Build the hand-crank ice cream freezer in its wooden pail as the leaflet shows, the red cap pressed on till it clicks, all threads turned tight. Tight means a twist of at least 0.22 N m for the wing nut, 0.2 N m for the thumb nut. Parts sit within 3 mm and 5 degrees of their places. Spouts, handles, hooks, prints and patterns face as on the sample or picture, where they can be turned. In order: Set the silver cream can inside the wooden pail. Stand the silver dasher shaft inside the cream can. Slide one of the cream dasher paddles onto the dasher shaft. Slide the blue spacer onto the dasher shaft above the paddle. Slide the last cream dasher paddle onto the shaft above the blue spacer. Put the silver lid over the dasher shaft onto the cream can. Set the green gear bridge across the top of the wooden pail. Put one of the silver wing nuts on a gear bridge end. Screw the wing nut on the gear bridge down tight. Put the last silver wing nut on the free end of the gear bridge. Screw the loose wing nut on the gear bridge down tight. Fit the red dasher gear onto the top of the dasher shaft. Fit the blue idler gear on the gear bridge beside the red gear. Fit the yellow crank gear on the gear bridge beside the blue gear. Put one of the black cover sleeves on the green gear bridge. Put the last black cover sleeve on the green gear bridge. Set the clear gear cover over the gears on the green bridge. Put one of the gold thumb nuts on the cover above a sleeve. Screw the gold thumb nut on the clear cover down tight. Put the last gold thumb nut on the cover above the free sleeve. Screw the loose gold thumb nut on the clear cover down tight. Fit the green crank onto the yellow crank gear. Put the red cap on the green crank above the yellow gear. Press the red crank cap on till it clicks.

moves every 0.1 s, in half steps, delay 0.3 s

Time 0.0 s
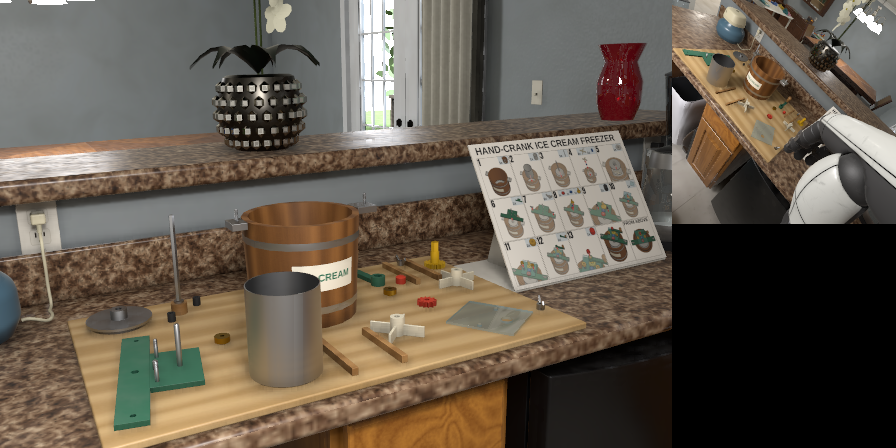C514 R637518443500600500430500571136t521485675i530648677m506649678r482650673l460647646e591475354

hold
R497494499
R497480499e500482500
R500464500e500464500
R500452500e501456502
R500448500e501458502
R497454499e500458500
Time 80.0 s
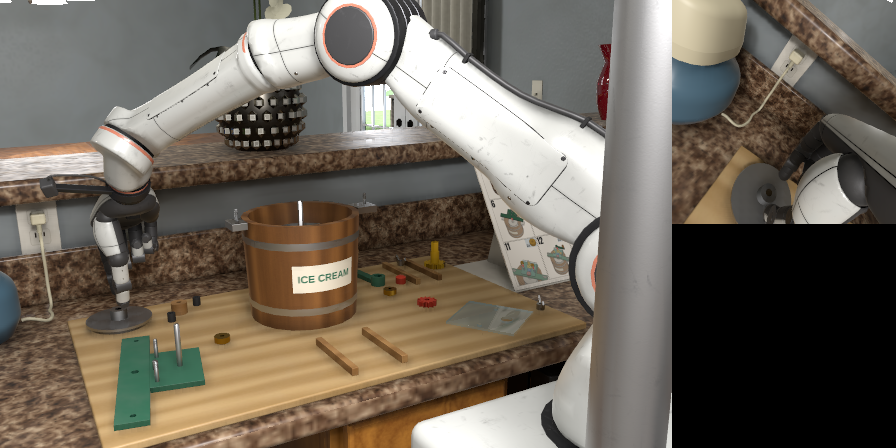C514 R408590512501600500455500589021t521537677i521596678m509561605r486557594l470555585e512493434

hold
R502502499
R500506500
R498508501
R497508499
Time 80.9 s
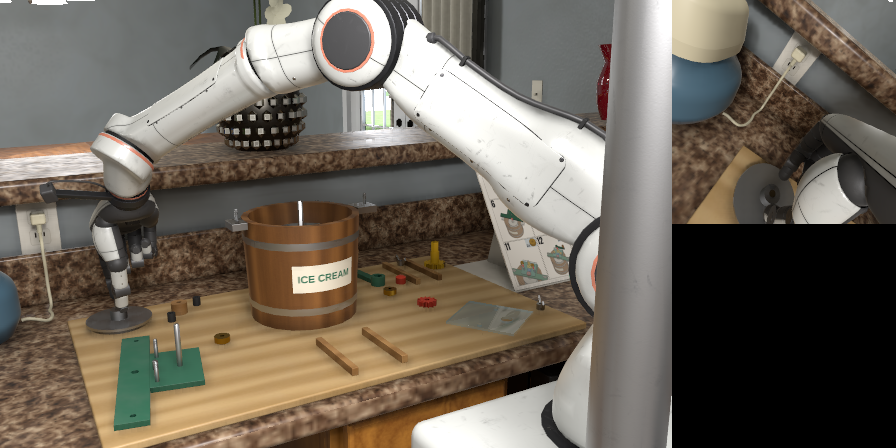C514 R407593513500600500455500589021t521537677i521596678m509561605r486557594l470555585e511494435

R504508499
R502508499i500499500
R502510499
R502508499
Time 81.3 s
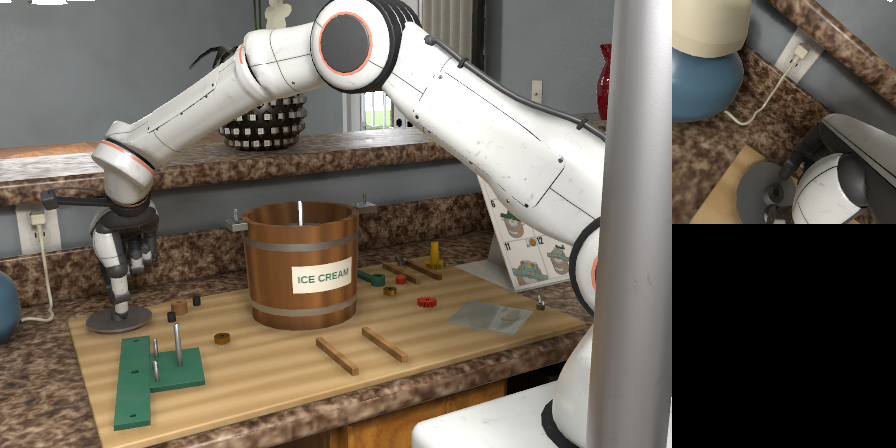C514 R407595513500600500455500589021t521537677i521596678m509561605r486557594l470555585e511495435

R502508499
R504508500
R504498499
Rt500501500
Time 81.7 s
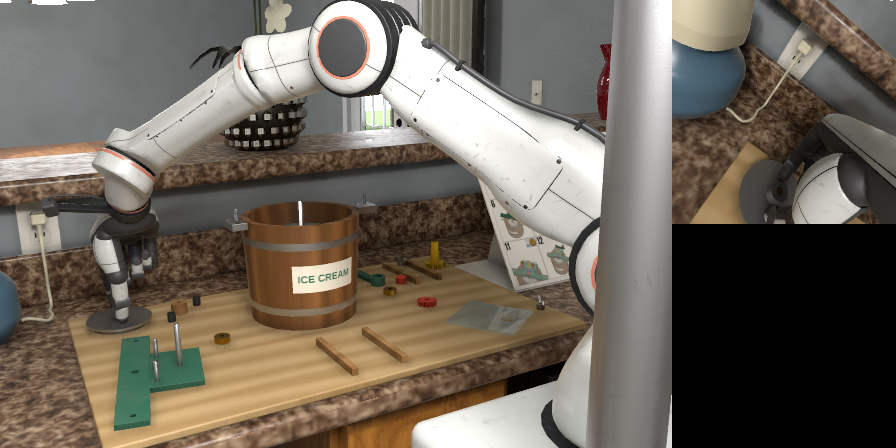C514 R407597513500600500455500589021t521537677i522596678m509561605r486557594l470555585e510496435

hold
hold
hold
hold
Rt500505500i500496500
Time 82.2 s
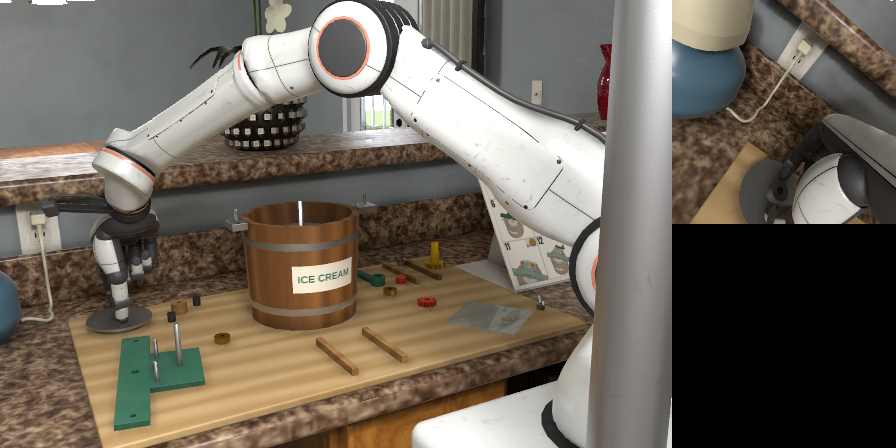C514 R407597513500600500455500589020t521537677i522596678m509561605r486557594l470555585e510496435

Rt500506500i500495500
Rt500506500i500495500
R503498501t500505500i500494500
Rt500505500i500494500
Rt500501500i500494500
R504498499t500506498i500495498m500500499
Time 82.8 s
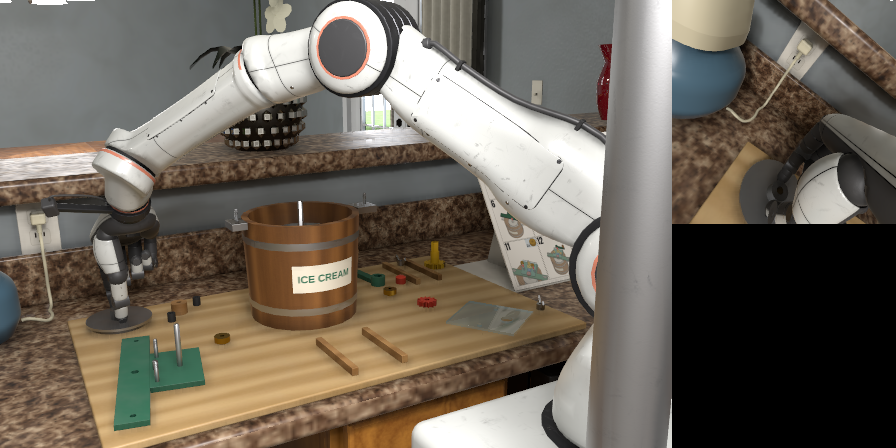C514 R407597513500600500455500589011t521543677i522590679m509561605r486557594l470555585e510496435

Rt501512496i502490496m500500496r500501496l500501497
Rt501518495i502486495m500499495r500500496l501501496
Rm500500495r500500496
Rt501515496m500500495r500500496l501501496
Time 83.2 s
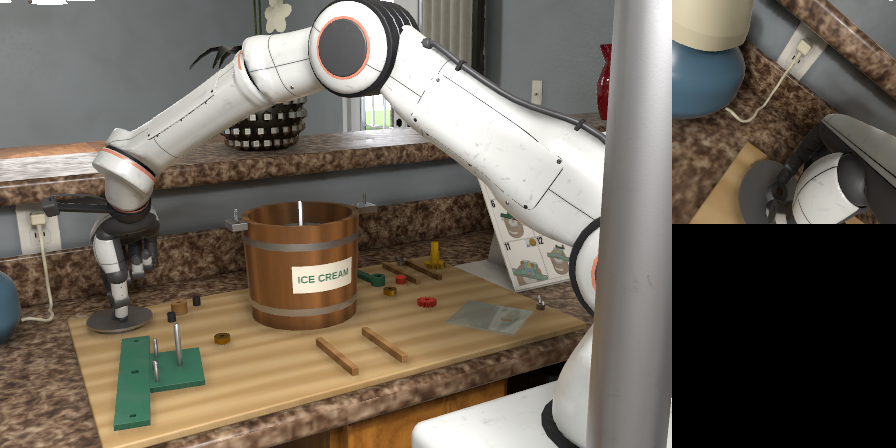C514 R407597513500600500455500589010t521544677i522589678m509562604r486557593l470555584e510496435

Rm500500496r500501496
Rm500500496r500501496l501501497
Rm500500496r500501496l500501497
hold
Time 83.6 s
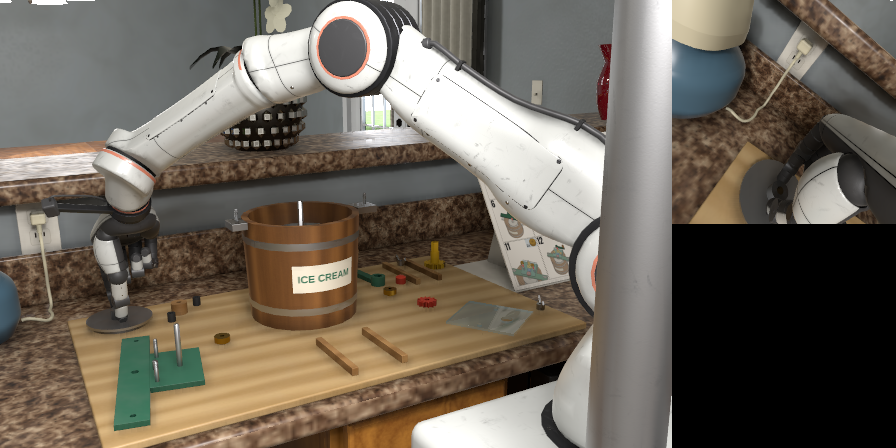C514 R407597513500600500455500589009t521545677i522589678m509562598r486557587l470557578e510496435

R502494499m500500496r500501496l500501497
R502484499m500500496l500501497
R506468500
R516446502498500501500m500502498r499502498l500501498
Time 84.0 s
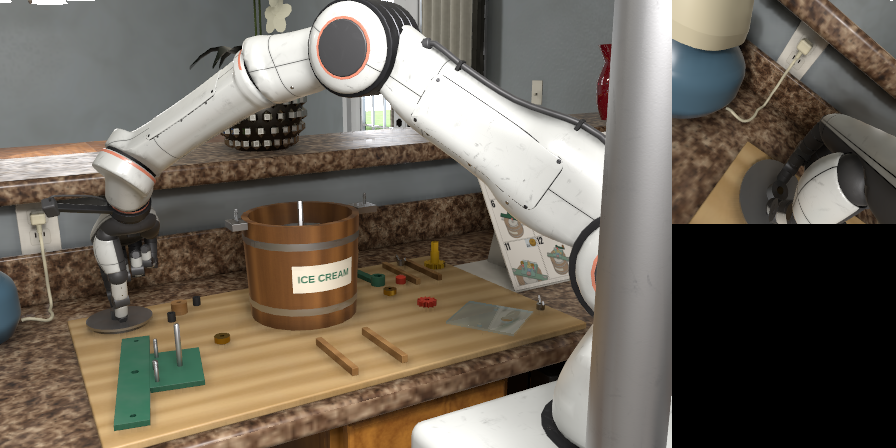C514 R407597513500600500455500589009t521545677i522589678m509562593r486558583l469558575e510496435

R529428508498502501500
R549416515496502501500
R564412521497502503500
R569414523497502503500
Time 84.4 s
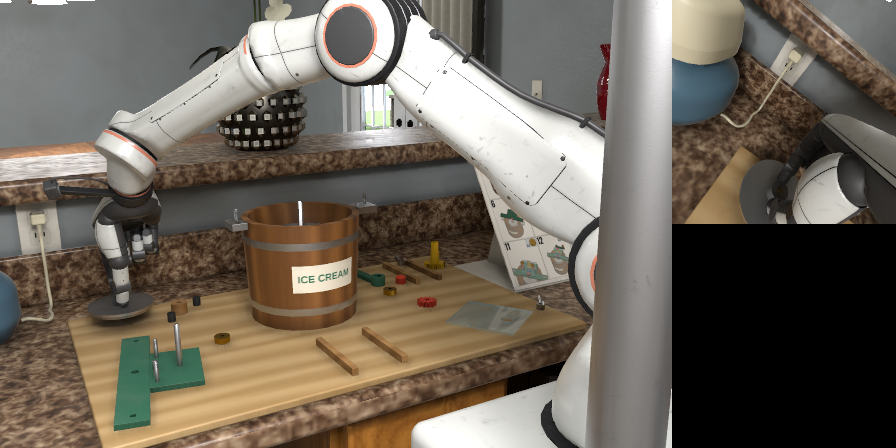C514 R410587514499600500456500590010t521545677i522589678m509563590r486560580l469560572e514491434

R569416523496502501500
R571418524496502500500
R574420521
R578424519497502499500
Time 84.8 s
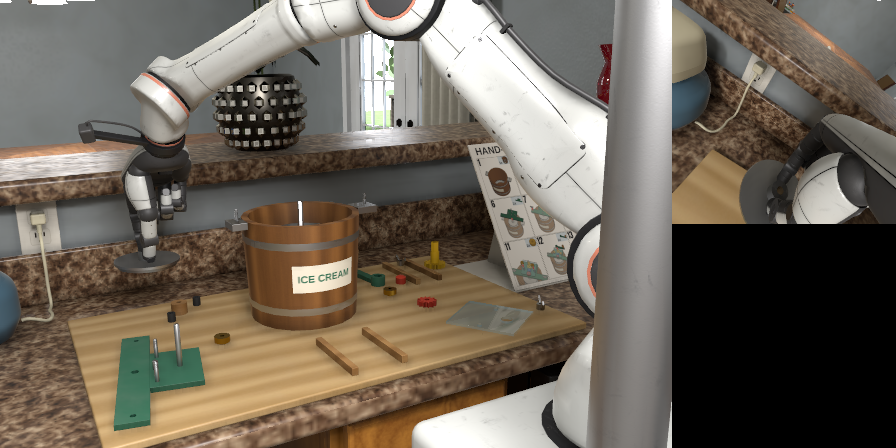C514 R423568519497600498457500590010t521545677i522589678m509564590r485560580l469560572e526479432

R584426519
R590436517
R596446510499498498500
R603460505501498497500
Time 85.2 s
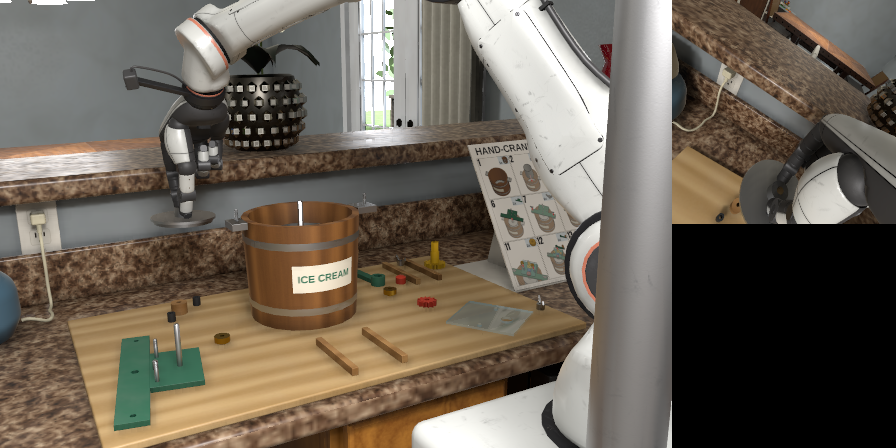C514 R440552523496600497458502591010t521545677i522589678m509564590r485560580l469560572e538471429

R605472500503498497500
R608482497502498495500
R605488494
R598496492501498497500
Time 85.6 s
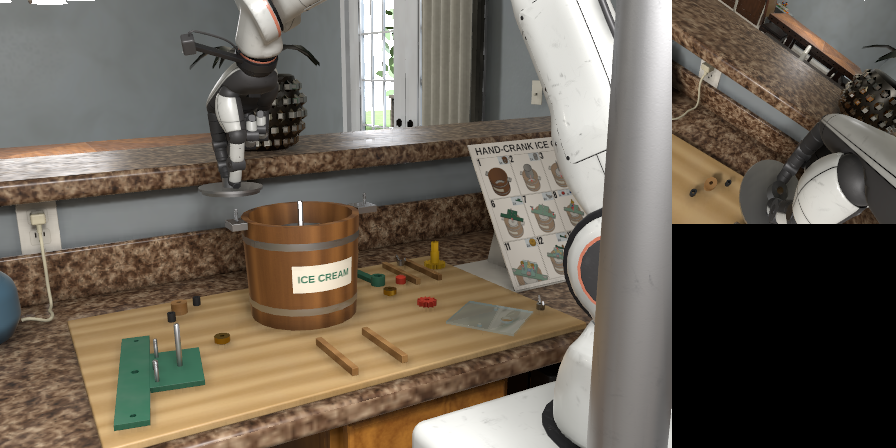C514 R465543525497600498457500590010t521545677i522589678m509564590r485560580l469560572e552463422

R584502491503498497500
R552512495
R519520499
R504516499
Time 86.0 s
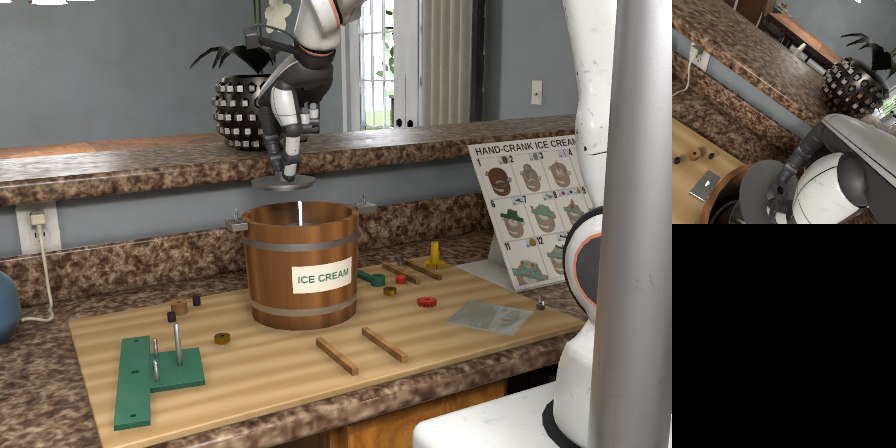C514 R484542523498600500456499590010t521545677i522589678m509564590r485560580l469560572e563459413

hold
R501496497499500498500
R502496499
hold
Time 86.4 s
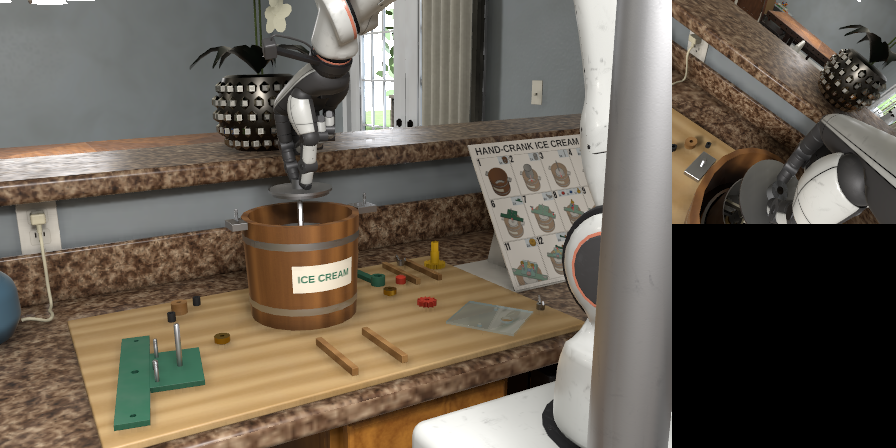C514 R485545523499600500456500590010t521545677i522589678m509564590r485560580l469560572e563459412

R504498499
R503502497
R500506496501498502500
R500508494
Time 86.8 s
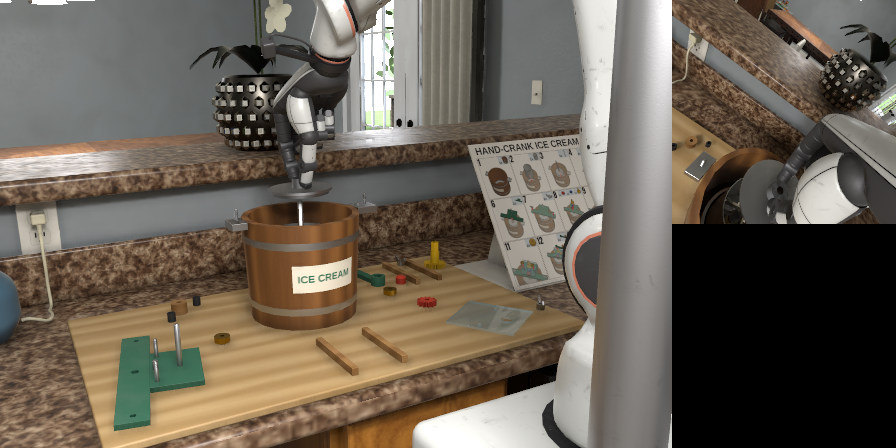C514 R485545523500600499456500590010t521545677i522589678m509564590r485560580l469560572e563459413

R502508495499500503500
R502510495
R502510499
R502508499
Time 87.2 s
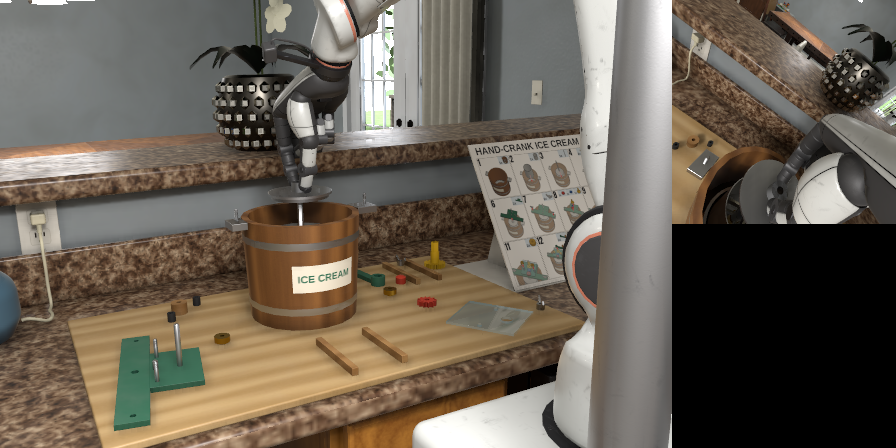C514 R485547522499600499455500589010t521545677i522589678m509564590r485560580l469560572e563459412

R502506499
hold
hold
hold
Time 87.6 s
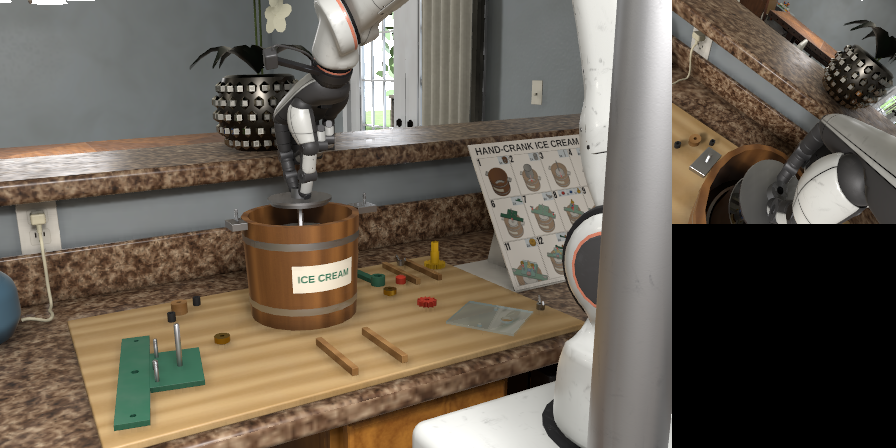C514 R485550522498600499455500589010t521545677i522589678m509564590r485560580l469560572e563459413

R504508499
R504522499
R502532499
R502536499
R502532499
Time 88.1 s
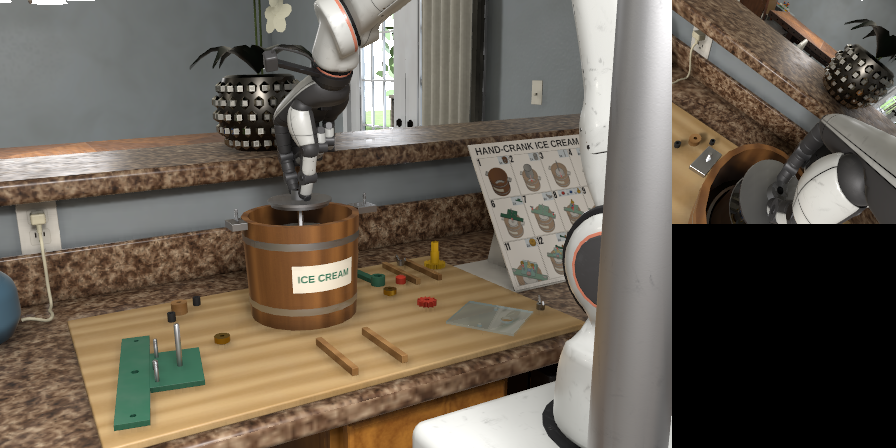C514 R485551522498600499455500589010t521545677i522589678m509564590r485560580l469560572e562459414

R501526497
R501512497
R502502499
hold
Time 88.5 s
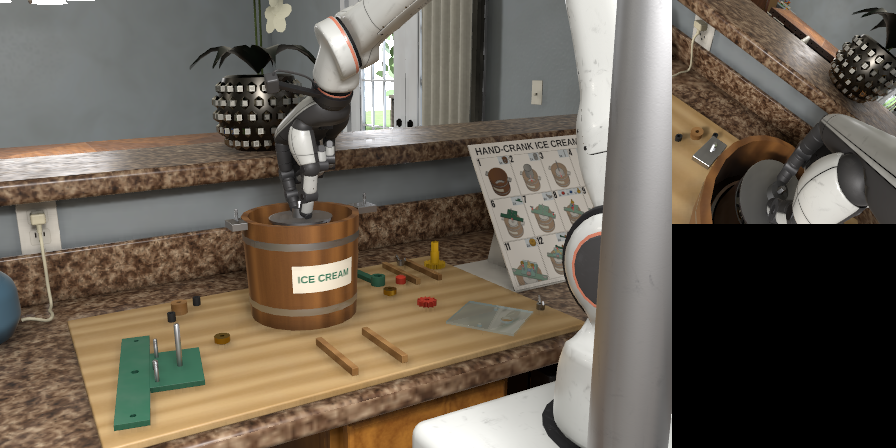C514 R485559523499600499455500589010t521545677i522589678m509564590r485560580l469560572e561460416

hold
hold
R503502497
R503506497
R502510499
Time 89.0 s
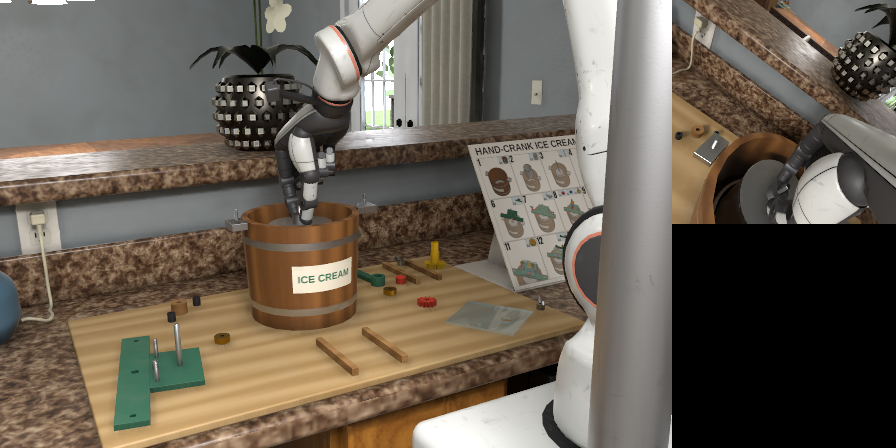C514 R485560523498600499455500589010t521545677i522589678m509564590r485560580l469560572e561460416

R502510499
R502512499
R502514499
R502518499500500500500
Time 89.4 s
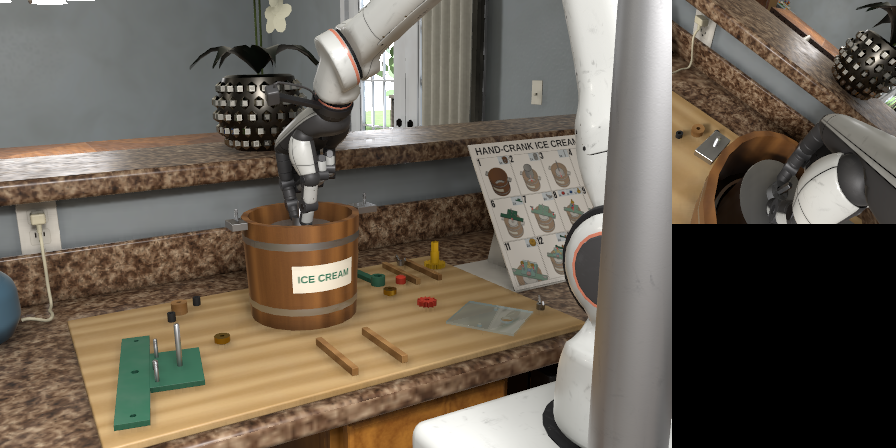C514 R485562522498600499455500589010t522545677i522589678m509564590r485560580l469560572e560460416

R502498499
hold
hold
hold
